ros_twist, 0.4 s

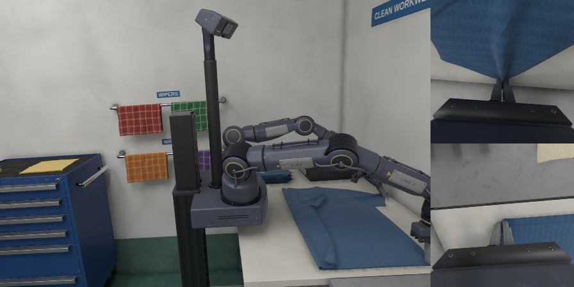R 645 -376 814, 0 -1 -100, -100 0 0, 3. L 772 130 818, 51 0 -86, 0 100 0, 4. Base. Camera 11 -1197 1420, -3 97 -22, 100 2 -7

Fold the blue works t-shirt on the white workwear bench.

right_twist: {linear: {x: -0.014, y: 0.000, z: 0.055}, angular: {x: 0.02, y: -0.06, z: 0.00}}
right_gripper: {position: 0.002}
left_twist: {linear: {x: -0.034, y: 0.000, z: 0.111}, angular: {x: -0.01, y: -0.04, z: 0.00}}
left_gripper: {position: 0.001}
cmd_vel: {linear: {x: 0.000, y: 0.000}, angular: {z: 0.000}}
